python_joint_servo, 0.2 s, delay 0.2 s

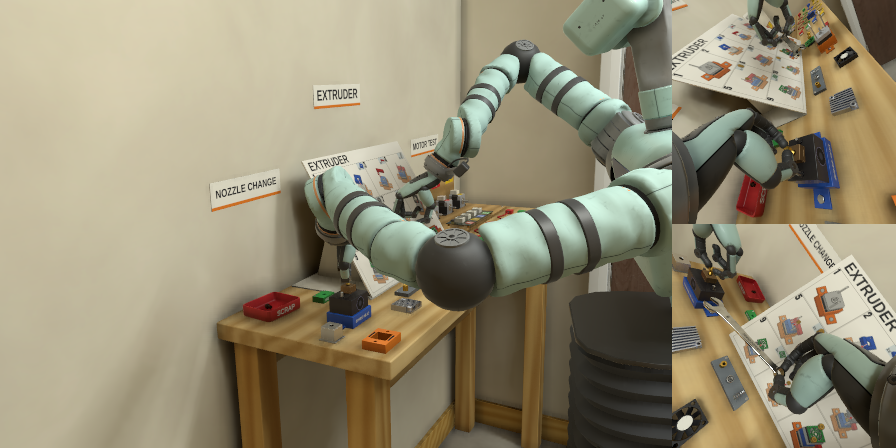R joints 138 66 -122 127 83 -59 108, 502 -136 123, -1 0 -100, 99 10 -1, 0, tips 15 29 91, 15 49 92, 5 29 64. L joints 77 48 -49 87 115 -77 -6, 582 78 73, 1 -5 -100, -26 97 -5, 0, tips 14 -30 90, 15 -47 92, 5 -32 59. Torso joints 164. Base. Camera 295 1050 404, 29 -93 -22, -96 -29 -4
right.servo_j([2.411, 1.147, -2.125, 2.216, 1.444, -1.026, 1.893])
right.gripper.move(0.000)
right.move_thumb(0.015, 0.029, 0.091)
right.move_index(0.015, 0.049, 0.092)
right.move_middle(0.005, 0.029, 0.064)
left.servo_j([1.342, 0.842, -0.855, 1.515, 2.013, -1.343, -0.105])
left.gripper.move(0.000)
left.move_thumb(0.014, -0.030, 0.090)
left.move_index(0.015, -0.047, 0.092)
left.move_middle(0.005, -0.032, 0.059)
torso.move(0.164)
base.move(0.000, 0.000, 0.000)

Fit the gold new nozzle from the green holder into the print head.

right.move_thumb(0.019, 0.055, 0.070)
right.move_index(0.022, 0.025, 0.070)
left.servo_j([1.338, 0.840, -0.855, 1.513, 2.009, -1.340, -0.109])
left.move_thumb(0.016, -0.039, 0.085)
left.move_index(0.018, -0.039, 0.087)
left.move_middle(0.005, -0.032, 0.060)
